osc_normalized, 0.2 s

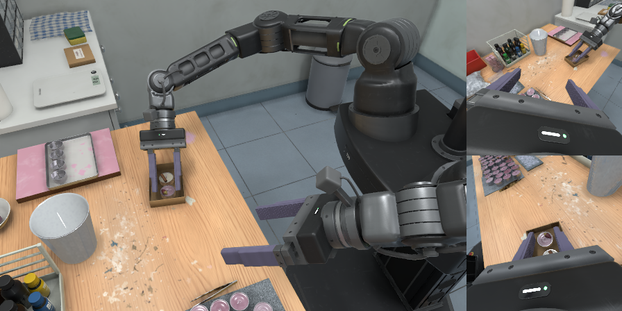R 604 -186 36, 13 72 -68, 98 -18 0, 46. L 486 122 226, 68 -48 -55, -69 -69 -24, 110. Camera 597 437 721, -19 -70 -69, -96 27 0

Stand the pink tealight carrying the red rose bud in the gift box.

[-0.012, -0.048, 0.230, 0.000, 0.000, 0.000, 0.16, 0.000, 0.000, 0.000, 0.000, 0.000, 0.000, -1.00]
